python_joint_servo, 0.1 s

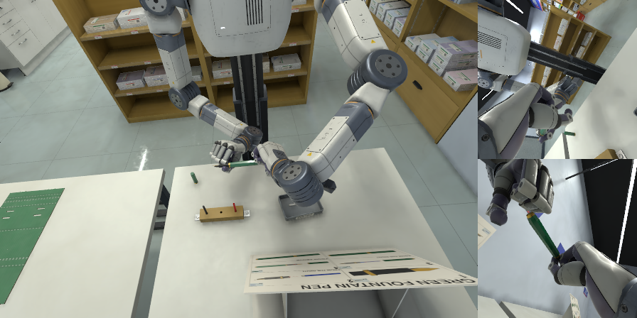R joints -3 7 -53 85 -112 -91 103, 439 -113 194, 82 -53 -22, 19 -12 97, 0, tips 35 65 104, 21 42 63, 6 40 64, -10 38 59, -22 37 55. L joints 62 16 -80 62 -58 104 34, 437 17 208, -31 -49 -82, 95 -11 -29, 0, tips 37 -38 120, 20 -42 64, 5 -40 64, -10 -38 59, -22 -37 55. Torso joints 906. Base. Camera 863 4 755, -64 -7 -76, 2 99 -11
right.servo_j([-0.052, 0.125, -0.921, 1.477, -1.963, -1.595, 1.804])
right.gripper.move(0.000)
right.move_thumb(0.035, 0.065, 0.104)
right.move_index(0.021, 0.042, 0.063)
right.move_middle(0.006, 0.040, 0.064)
right.move_ring(-0.010, 0.038, 0.059)
right.move_little(-0.022, 0.037, 0.055)
left.servo_j([1.079, 0.279, -1.391, 1.075, -1.015, 1.817, 0.599])
left.gripper.move(0.000)
left.move_thumb(0.037, -0.038, 0.120)
left.move_index(0.020, -0.042, 0.064)
left.move_middle(0.005, -0.040, 0.064)
left.move_ring(-0.010, -0.038, 0.059)
left.move_little(-0.022, -0.037, 0.055)
torso.move(0.906)
base.move(0.000, 0.000, 0.000)

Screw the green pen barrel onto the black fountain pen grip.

right.servo_j([-0.052, 0.126, -0.919, 1.480, -1.960, -1.593, 1.803])
right.move_thumb(0.029, 0.081, 0.083)
right.move_index(0.020, 0.042, 0.063)
left.servo_j([1.078, 0.278, -1.389, 1.071, -1.014, 1.818, 0.596])
left.move_little(-0.022, -0.038, 0.054)
